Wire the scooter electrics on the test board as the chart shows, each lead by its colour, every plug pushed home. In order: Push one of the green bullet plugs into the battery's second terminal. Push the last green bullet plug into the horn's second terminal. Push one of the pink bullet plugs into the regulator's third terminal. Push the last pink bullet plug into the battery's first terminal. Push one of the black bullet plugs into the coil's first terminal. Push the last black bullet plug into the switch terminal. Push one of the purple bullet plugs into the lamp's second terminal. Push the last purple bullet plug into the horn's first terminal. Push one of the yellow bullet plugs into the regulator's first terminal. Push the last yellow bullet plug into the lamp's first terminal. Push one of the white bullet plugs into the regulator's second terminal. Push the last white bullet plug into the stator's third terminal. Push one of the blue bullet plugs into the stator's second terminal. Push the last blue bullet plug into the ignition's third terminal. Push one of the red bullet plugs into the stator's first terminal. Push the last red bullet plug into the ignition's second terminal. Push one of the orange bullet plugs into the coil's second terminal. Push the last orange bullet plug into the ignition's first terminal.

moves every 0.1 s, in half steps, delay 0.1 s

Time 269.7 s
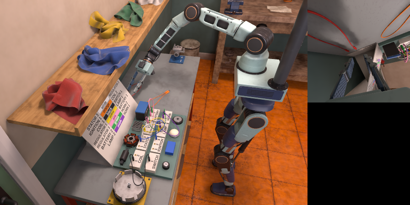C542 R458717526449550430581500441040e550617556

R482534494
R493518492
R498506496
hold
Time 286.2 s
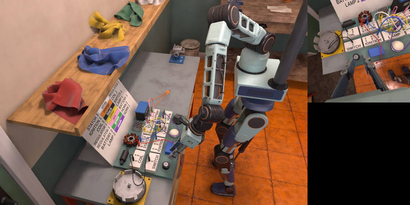C542 R520708394456590507525504597030e562585452

R560582450503500500500
R540598462506498499500
R517592478504498501500e502578456
R505576491503498502500e498566470
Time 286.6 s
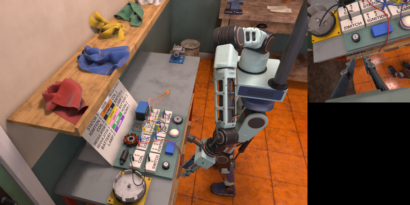C542 R530727385457589511525501597030e565601439

R498554499502498501500
R497536500
R498516499
R500504500
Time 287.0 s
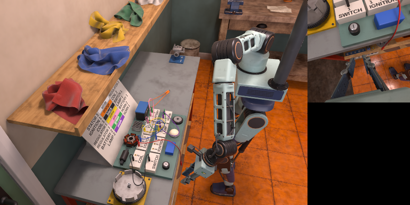C542 R529735385456589511525500597030e565608436

hold
hold
hold
R507508526500500500510
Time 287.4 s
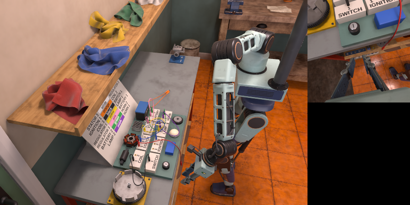C542 R529735385456589511524500597030e565607437

R515516552
R519522573500500497500
R518528580499500494500
R513530584
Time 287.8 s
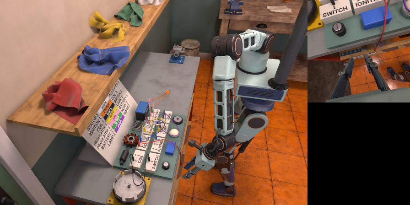C542 R533740400457590510524500597040e563602439

R509530576498500496500e482496519
R504528559499500494500e478502521
R496524548e483506515
R491518528500500497500e487508510
